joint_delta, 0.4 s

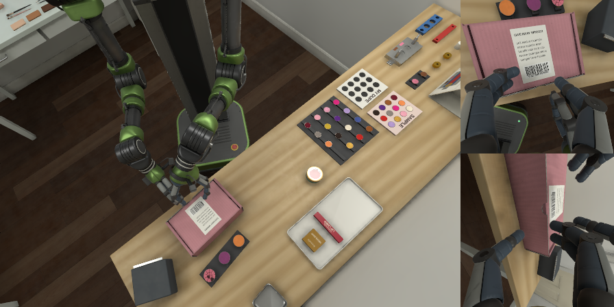R joints -5 -2 106 11 -85 -29, 583 -99 73, 73 50 -47, 39 27 88, 41, tips 0 -30 146, 12 28 147, -12 28 147. L joints -24 12 102 22 -64 122, 607 -28 126, 46 0 -89, 27 -95 14, 62, tips 0 37 145, 12 -36 146, -12 -47 147. Torso joints 609. Base. Camera 821 146 941, -40 -3 -92, 15 98 -10

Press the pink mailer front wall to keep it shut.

R600580511531390428504t500498500i500502500m500502500 L508362717425466441499t500502500i500498500m500508500 B500500500
